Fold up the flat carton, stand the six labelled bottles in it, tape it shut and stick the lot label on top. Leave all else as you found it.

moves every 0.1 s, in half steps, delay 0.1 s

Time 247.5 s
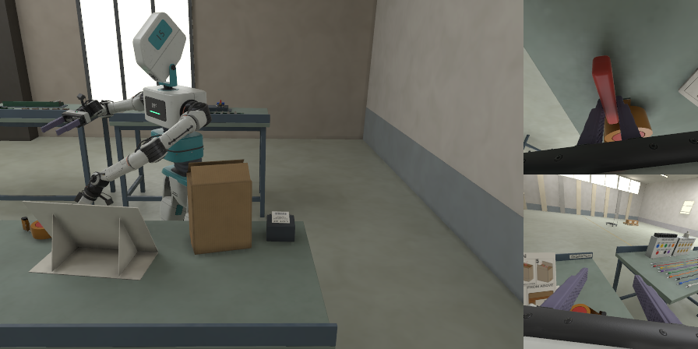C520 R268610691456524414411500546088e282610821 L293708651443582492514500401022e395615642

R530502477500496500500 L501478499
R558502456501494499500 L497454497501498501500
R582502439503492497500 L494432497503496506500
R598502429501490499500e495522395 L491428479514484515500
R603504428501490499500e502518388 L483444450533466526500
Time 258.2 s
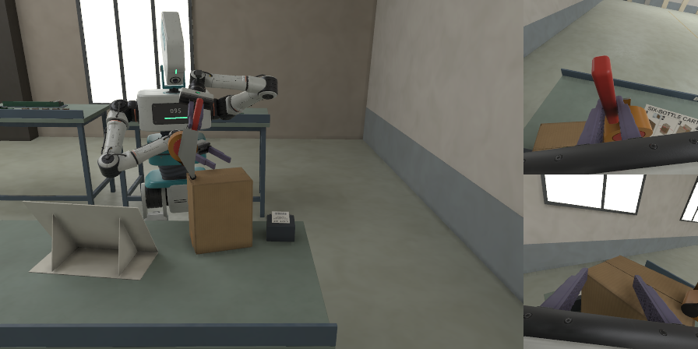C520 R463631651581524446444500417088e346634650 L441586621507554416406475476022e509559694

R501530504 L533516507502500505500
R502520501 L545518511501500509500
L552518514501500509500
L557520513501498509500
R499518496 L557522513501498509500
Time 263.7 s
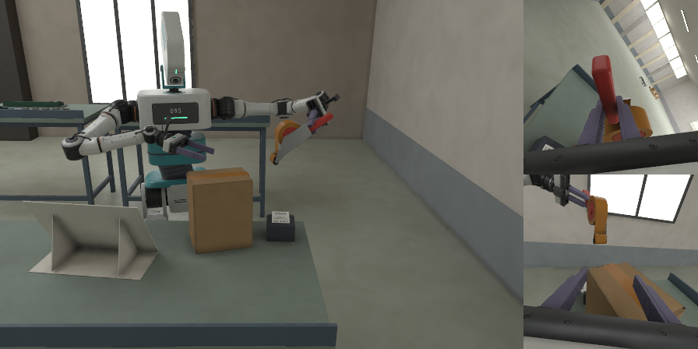C520 R450621649594524475474500403088e314615646 L552593649473529408451414487022e531596771

hold
hold
hold
R498500499
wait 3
R490500503500496500500 L482482496501502496500
R482502509500492500500 L462466489503502491500
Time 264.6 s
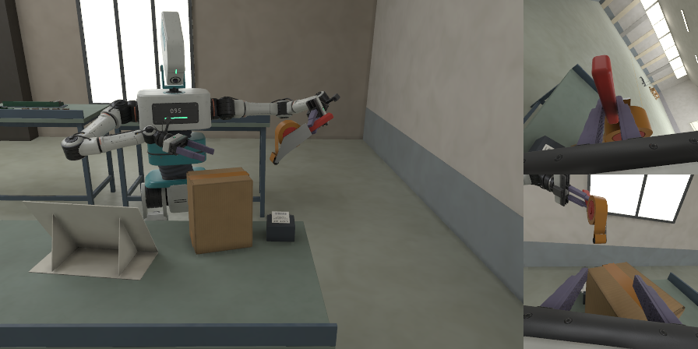C520 R449622649594524475475500403088e313614646 L551592649473531409450415486022e531596771

R469502517500486500500 L428462477507506487500
R458502523500480500500 L403468468510508484500
R453504524500476500500 L390478464510510482500
R454502522500478500500 L388484463510510482500
R464500517500484500500 L388488463512508483500
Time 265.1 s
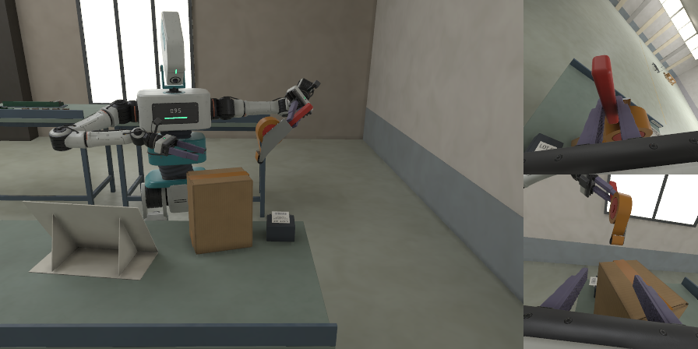C520 R439622654597524490490500400088e301607650 L529586642474542413436425483022e533593766

R477500511500488500500 L391490462513506481500
R490500505 L391490462512504477500
L392486462511502474500e505450413
R499502502 L394482465509500474500
L392478469507498475500
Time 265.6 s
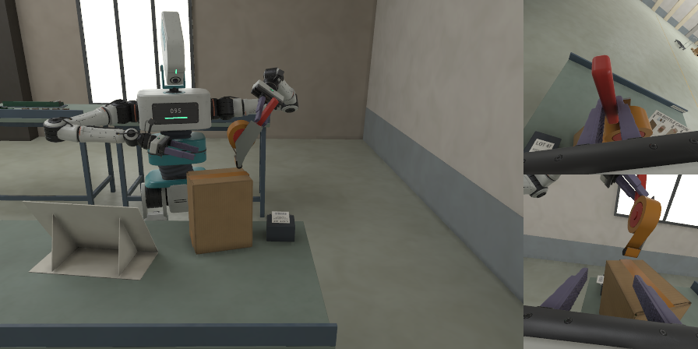C520 R435622656597524497497500400088e295599653 L496582630486559421418449476022e535579742

L391478472506498477500
L391476472503498478500e461424399
L390476474501498479500e448420406
L388476476498498480500e435424407
L388478476498498482500e423428412
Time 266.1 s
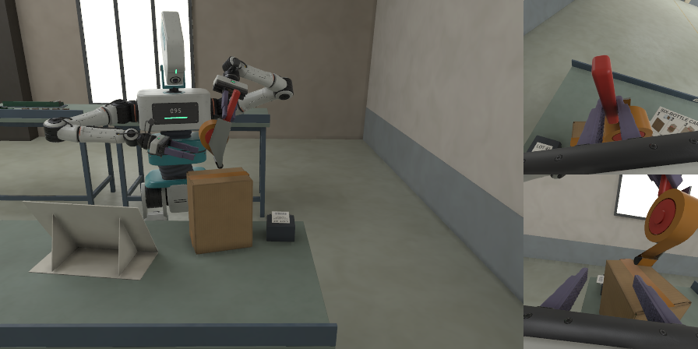C520 R435622656597524497497500400088e295599653 L469577624502563422409468472022e527563719

L388480476497500484500e410434418
L387482477497500484500e402438428
L386484479497500484500e392444435
L385488479497502484500e385454441
L389494478497502484500e386466451
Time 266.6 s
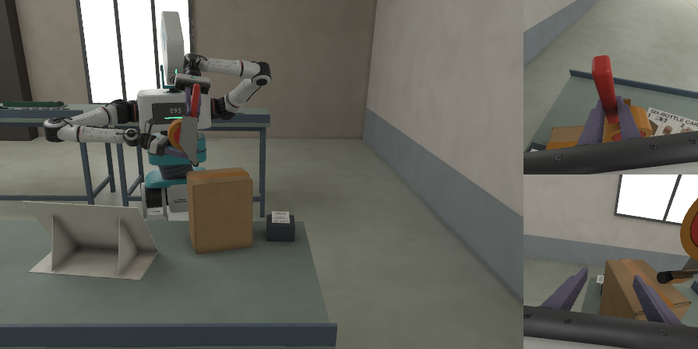C520 R435622656597524497497500400088e295599653 L434572617515560421405486471022e494542695

L412504484496502486500
L442514490498502489500
L474528495
L494546500
L499570502501500498500
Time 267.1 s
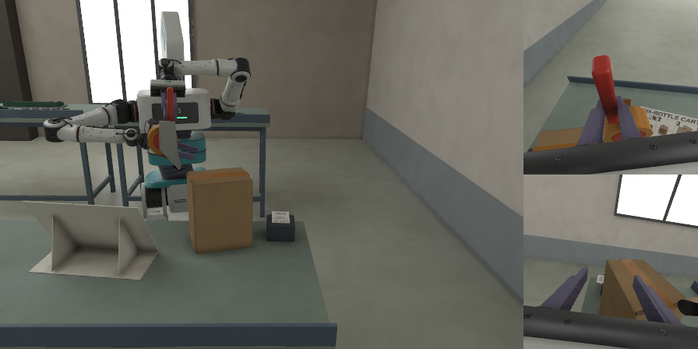C520 R435622656597524497497500400088e295599653 L420577614520557420404494472022e479540689

L498586499502500494500e486520478
L494576500503500492500
L497556501505500493500
L509544505504500495500
L523538508501500496500
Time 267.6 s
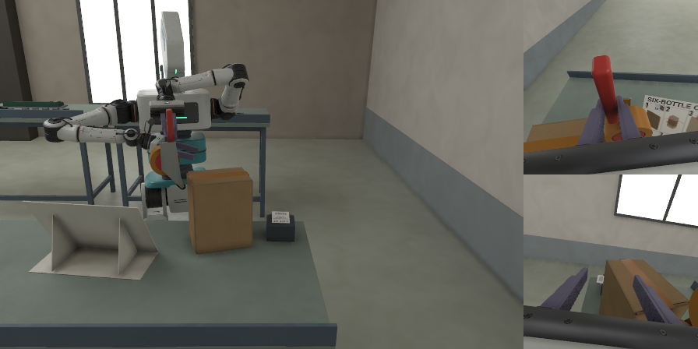C520 R435622656597524497497500400088e295599653 L420598614523557422404500472022e477546683

L532522511
L532506511
L523496508
L515494505
L511482504503500492500
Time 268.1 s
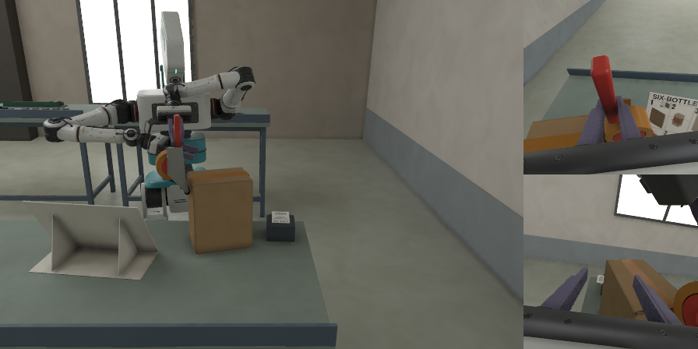C520 R435622656597524497497500400088e295599653 L425600615521557421404497472022e483548684

L513470507502500494500e501482515
L517464506501500498500e508480520
L521460507500500500500
L523462508500500500500
L521466507500498500500
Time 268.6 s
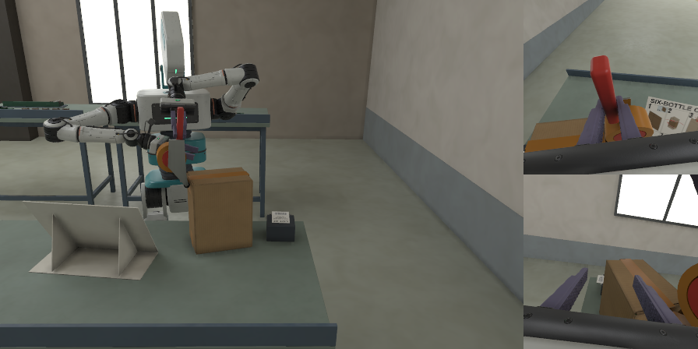C520 R435622656597524497497500400088e295598653 L428593616518557420404492473022e488546688

L515478505
hold
L508496503501500492500
hold
hold
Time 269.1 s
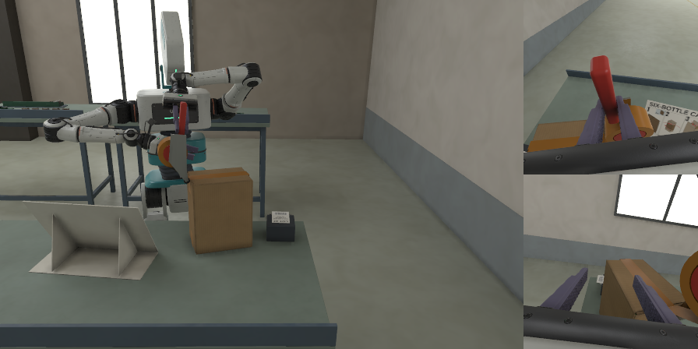C520 R435622656597524497497500400088e295599653 L429589617517557420405489472022e491545690

L506500502
hold
L509494503502500494500
L518482504501500498500
L525478507499500502500
L528486510498500506500
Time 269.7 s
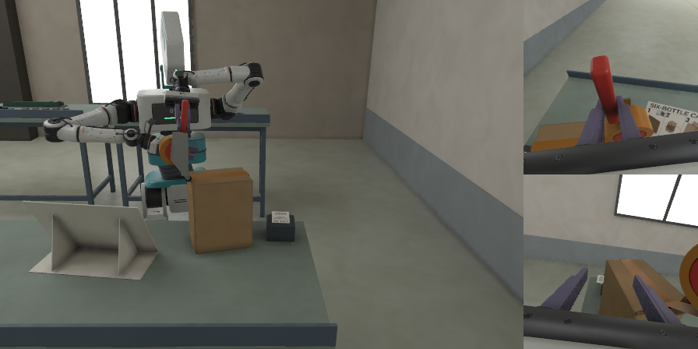C520 R435622656597524497497500400088e295599653 L432586617516557419405488472022e492545691

L530498511497500508500
L532508511497500509500
L534512512498500512500
L537514511497500514500e543520528
L537514511500498511500
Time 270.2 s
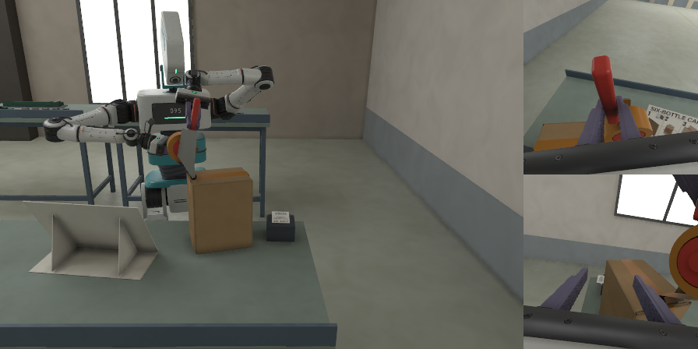C520 R435622656597524497497500400088e295598653 L441586621509554417407476474022e507550699

L537514511502498507500
L538516511500500506500
L549518513499500508500
L556520515500500511500
L558520516501500509500
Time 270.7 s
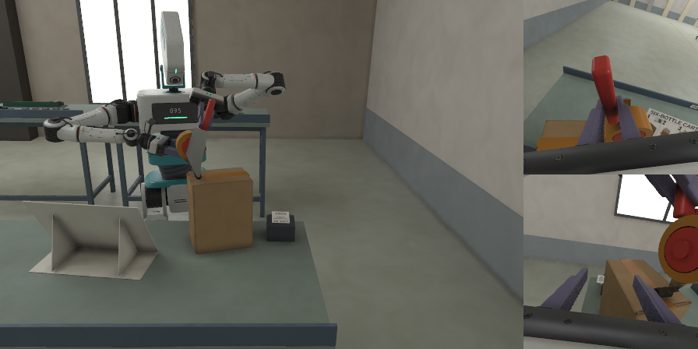C520 R435622656597524497497500400088e295599653 L451586623504552415410465474022e517556706

L556520515502500507500
L555522517502500507500e535536557
L557524518499498508500e533538562
L560524517502498507500e529542561
L560524517502500507500e522544563
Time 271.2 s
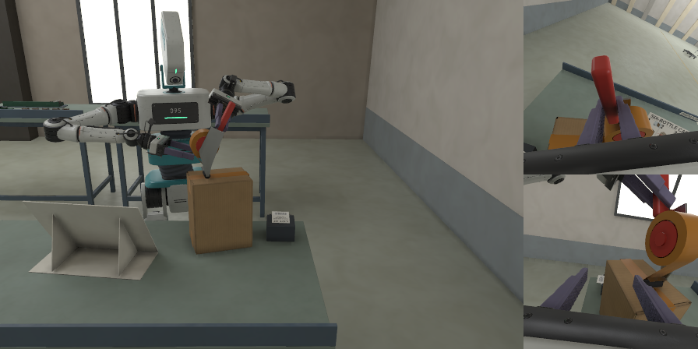C520 R435622656597524497497500400088e295598653 L466588628497549413416452476022e530568724

L560524517502500507500e517542565
L560526517501500504500
L560526517501500504500
L560526517502500505500
L560526517502500505500
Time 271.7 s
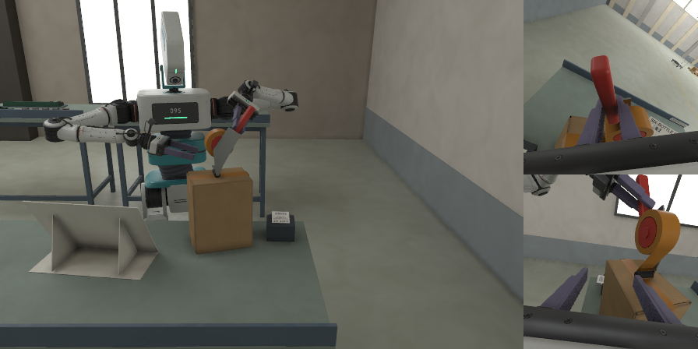C520 R435622656597524497497500400088e295598653 L482591632491545411422441479022e536581744

L560526517502500505500
L560526517502498505500
L560526517502498505500
L560526517501500503500
L560524517501500503500
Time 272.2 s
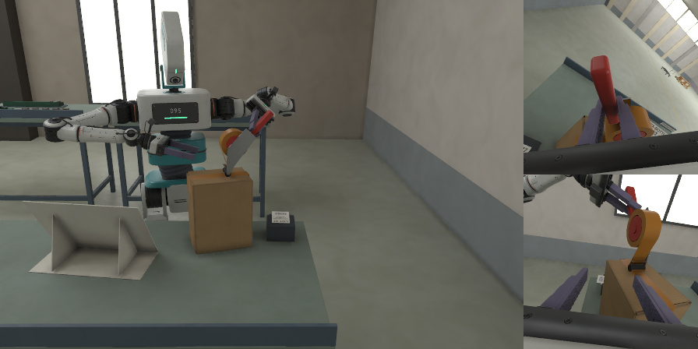C520 R435622656597524497497500400088e295598653 L497594637485540410431431481022e534592762

L558524516503498503500
L554522515503498503500e489518526
L550522513502500501500e490518522
L545520511503500499500e492510516
L539520509503500499500e493506513
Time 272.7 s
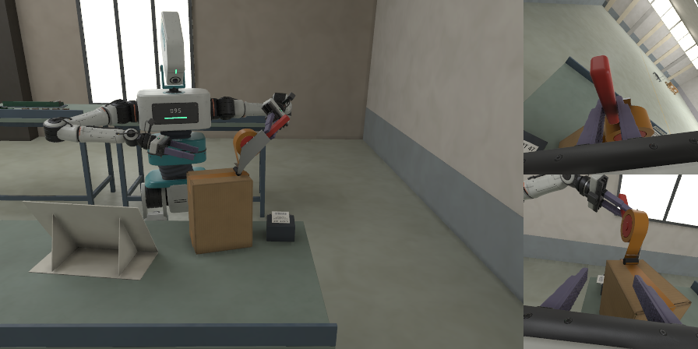C520 R435622656597524497497500400088e295599653 L511598641481536409438423483022e530597773

L541516510503500499500e495508509
L549510513504500499500e496510505
L552512514502500501500
L550522513500498506500
L540534512499498508500
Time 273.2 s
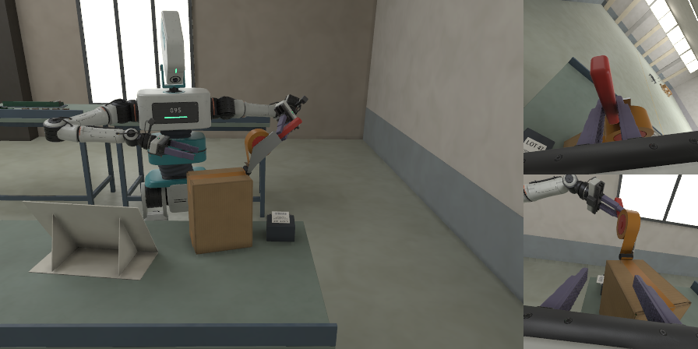C520 R435622656597524497497500400088e295598653 L525602645479534409443420483022e527601777

L520532505496500511500
L502530501495498515500
L491524497494498517500
L490528499494500517500
L494540500495502521500
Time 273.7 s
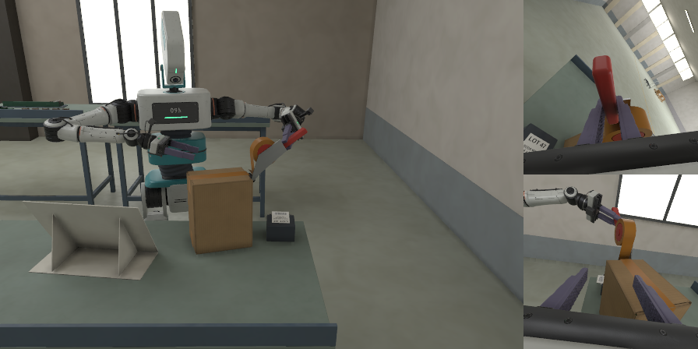C520 R435622656597524497497500400088e295598653 L527611646478530407450415485022e526604780

L499550502493502525500
L503554503493502527500
L515540505494502523500
L532512511
L554468517498502506500
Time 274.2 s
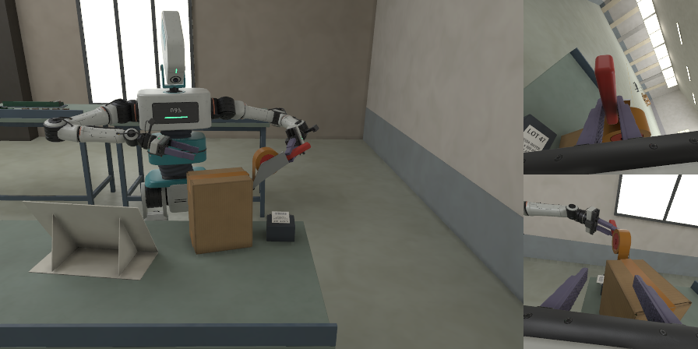C520 R435622656597524497497500400088e295598653 L531623647473523407462408488022e524609781

L569424522499500496500e510490489
L565402521501498490500e517476483
L550404515504498489500e517472481
L540414512501498490500e516476478
L541422510501498492500e514480477
